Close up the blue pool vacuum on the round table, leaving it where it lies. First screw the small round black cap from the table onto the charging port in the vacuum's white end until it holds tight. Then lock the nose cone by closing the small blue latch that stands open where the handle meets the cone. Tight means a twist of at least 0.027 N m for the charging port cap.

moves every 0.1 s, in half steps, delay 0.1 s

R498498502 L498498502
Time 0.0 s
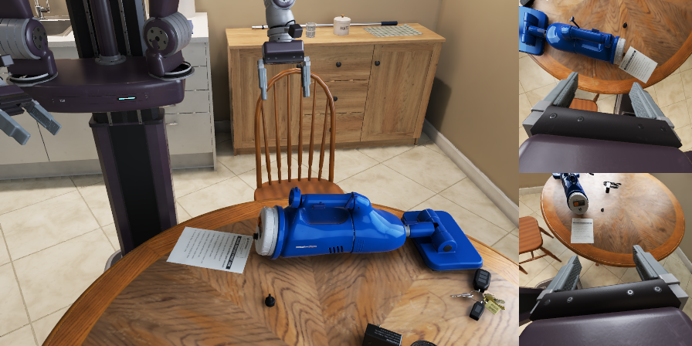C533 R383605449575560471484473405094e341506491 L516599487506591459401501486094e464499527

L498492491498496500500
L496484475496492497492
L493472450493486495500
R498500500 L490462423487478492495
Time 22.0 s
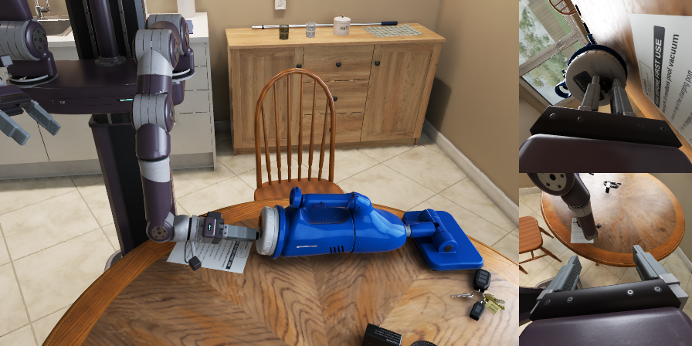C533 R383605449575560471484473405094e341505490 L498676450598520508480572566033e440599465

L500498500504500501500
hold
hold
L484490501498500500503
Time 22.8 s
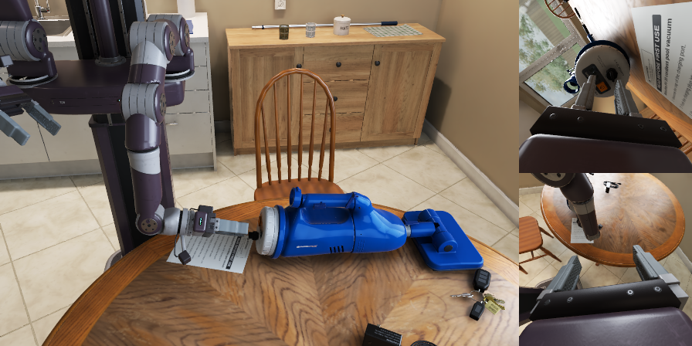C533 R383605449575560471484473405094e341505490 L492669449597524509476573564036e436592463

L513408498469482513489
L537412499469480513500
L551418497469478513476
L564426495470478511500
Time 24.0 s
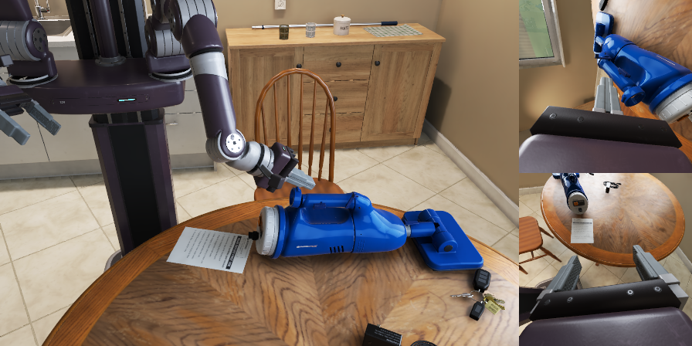C533 R383605449575560471484473405094e341505490 L536633445578557526443582490000e470549472

L577510500485486503500
L551510501489492502500
L524506502494496501500
L508502501
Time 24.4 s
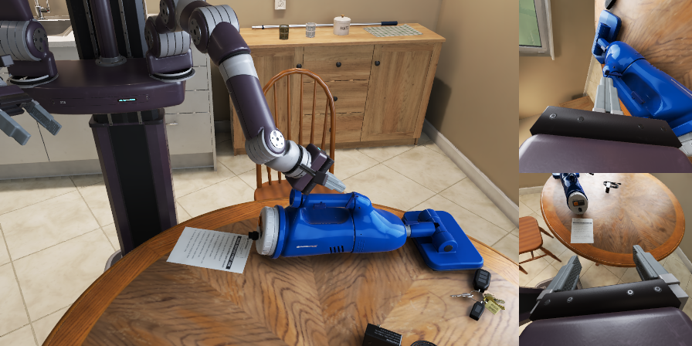C533 R383605449574560471484473405094e341505490 L548636445574561527442579480000e477553473

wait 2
L498498502500500500500
hold
L500500502
L510508500
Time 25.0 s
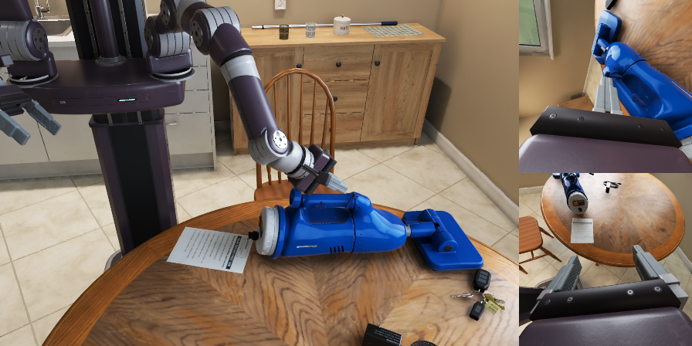C533 R383605449575560471484473405094e341505490 L549636445574561527442579479000e478554473

L523518498
L533518500
L536514503
L534510504
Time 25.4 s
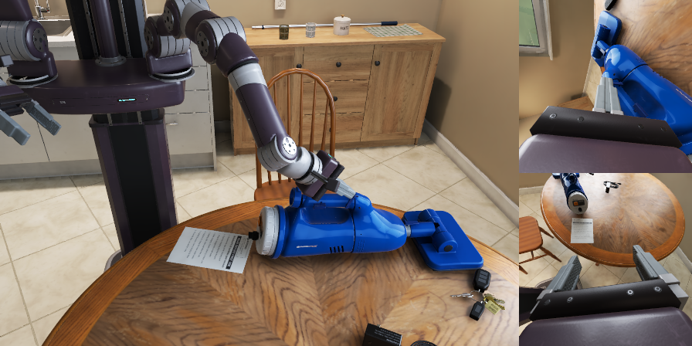C533 R383605449574560471484473405094e341505490 L555640444574562527442579479000e481560473

L530508505
L526508505
L522510504
L518514503
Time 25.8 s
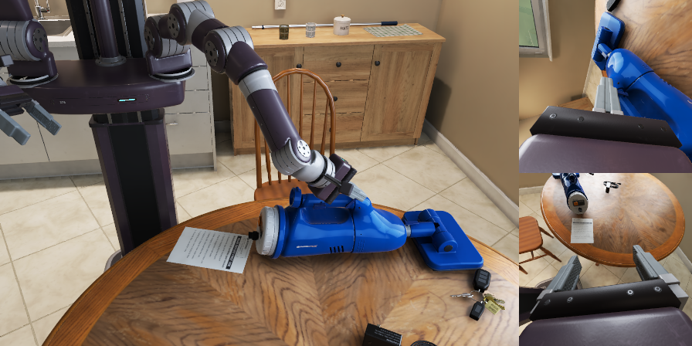C533 R383605449574560471484473405094e341505490 L561643445574562527442579479000e485565473

L516516503
L512516502
L508516503
L504512503
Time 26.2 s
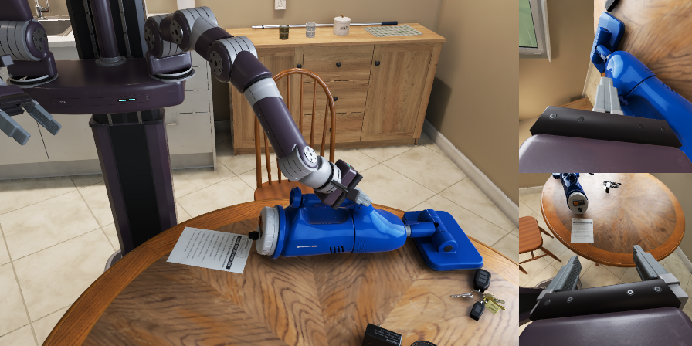C533 R383605449574560471484473405094e341505490 L565647445574562527442579479000e486570474

L502510500
L500508500
L500506502
hold
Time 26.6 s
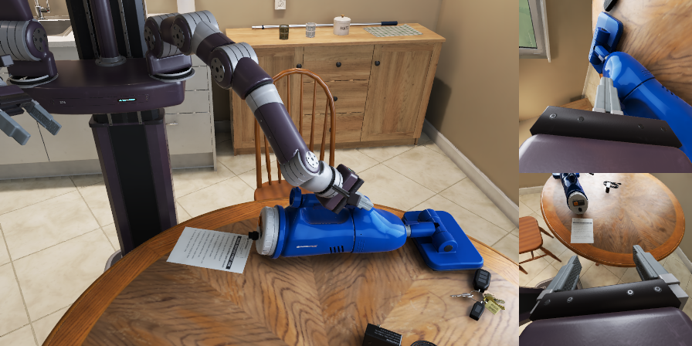C533 R383605449574560471484473405094e341505490 L565649445574561527442579479000e487573474

hold
hold
L497486504
L495470503
L489444502
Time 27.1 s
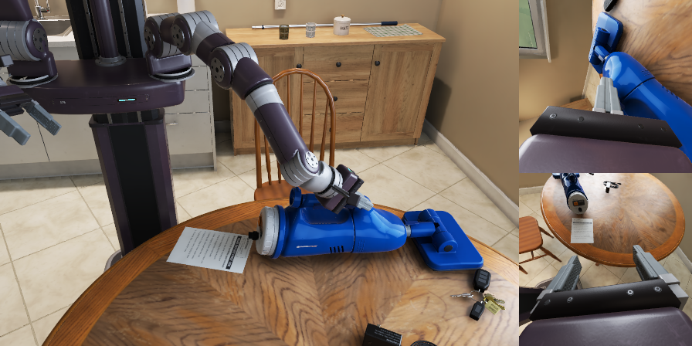C533 R383605449574560471484473405094e341505490 L565648445574561527442579479000e487572474

L479426502500500500529
L467420504
L457424504500498500540
L446432504500498500540
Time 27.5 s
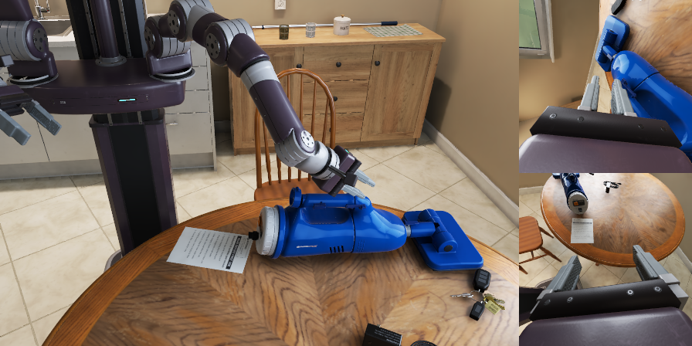C533 R383605449575560471484473405094e341505490 L560633445574561526442579479044e482554475

L442442504500498500526
L450456505
L465472504
L481486503
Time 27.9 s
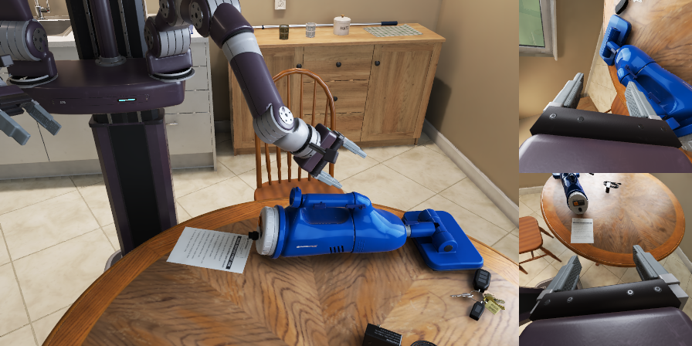C533 R383605449575560471484473405094e341505490 L550623446575561526443579479076e476543476

hold
hold
hold
hold
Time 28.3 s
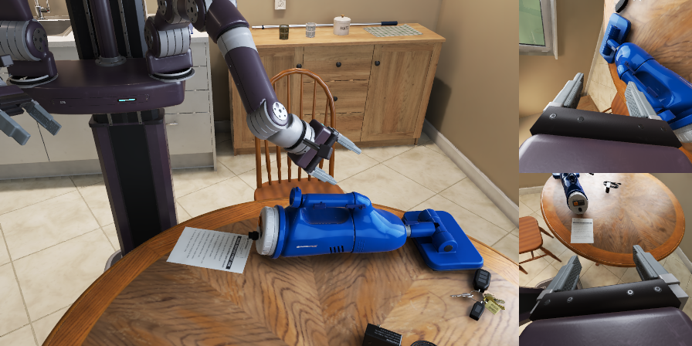C533 R383605449575560471484473405094e341505490 L549622446574561527443579479076e476543476

hold
L495496503
hold
hold
hold
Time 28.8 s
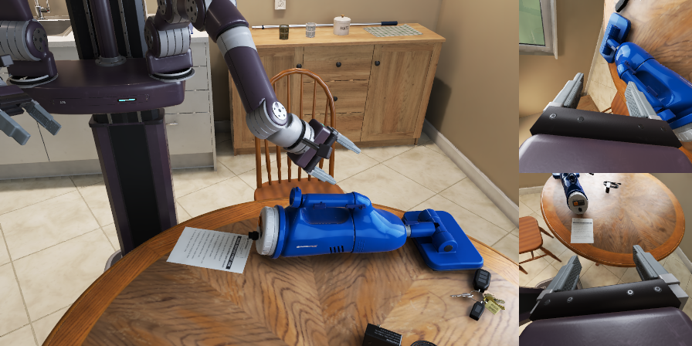C533 R383605449575560471484473405094e341505490 L548622446574561527443579479076e476543476

hold
hold
hold
hold
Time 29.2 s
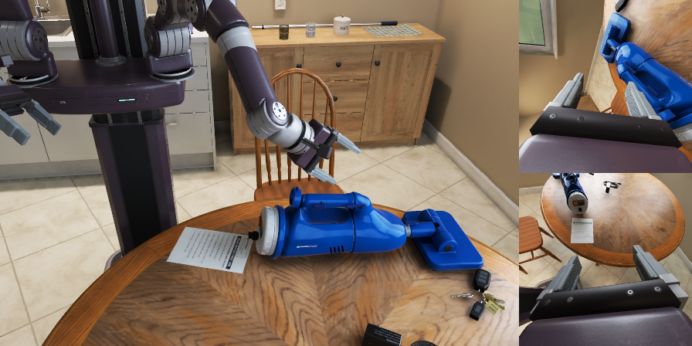C533 R383605449575560471484473405094e341505490 L548622446574561527443579479076e476543476

hold
hold
hold
hold
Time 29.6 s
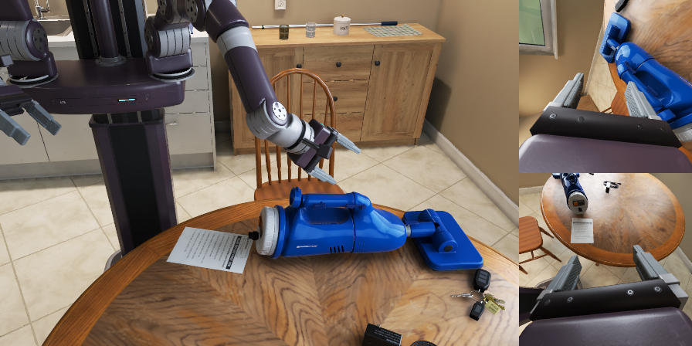C533 R383605449575560471484473405094e341505490 L548622446574561527443579479076e476543476

done
